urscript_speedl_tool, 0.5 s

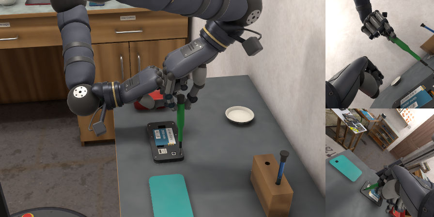R 36 468 716, -4 100 5, -97 -3 -25, 2, tips 16 37 124, 16 62 125, 7 45 63, -10 43 56, -22 42 51. L 38 528 832, 85 49 20, -51 86 5, 0, tips 21 -44 81, 17 -48 124, 6 -44 74, -10 -40 66, -23 -38 60. Base. Camera 1489, 0 56 83, 100 1 0

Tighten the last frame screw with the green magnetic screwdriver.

speedl(in_tool([0.004, 0.007, -0.003, 0.00, 0.00, 0.00]), a=5) # right
rq_move(255) # right
set_thumb([0.000, 0.000, 0.000]) # right
set_index([0.000, 0.000, 0.000]) # right
set_middle([0.000, 0.000, 0.000]) # right
set_ring([0.000, 0.000, 0.000]) # right
set_little([0.000, 0.000, 0.000]) # right
speedl(in_tool([0.000, 0.000, 0.000, 0.00, 0.00, 0.00]), a=5) # left
rq_move(255) # left
set_thumb([0.000, 0.000, 0.000]) # left
set_index([0.000, 0.000, 0.000]) # left
set_middle([0.000, 0.000, 0.000]) # left
set_ring([0.000, 0.000, 0.000]) # left
set_little([0.000, 0.000, 0.000]) # left
set_base([0.000, 0.000, 0.000])
